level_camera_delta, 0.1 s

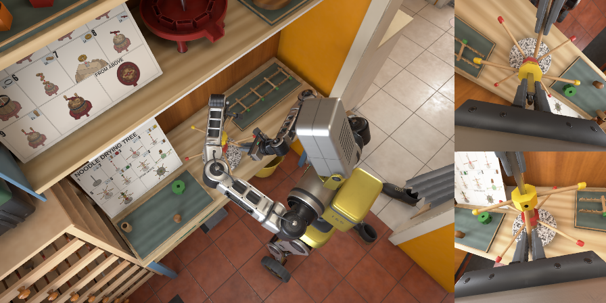R 45 1282 651, -69 64 33, 43 0 90, 9. L -56 1211 701, 0 100 0, -43 0 -90, 14. Base. Camera 1471, -2 90 44, 100 2 0

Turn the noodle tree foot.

R497500503500500500491 L501503500500500501486 B500500500
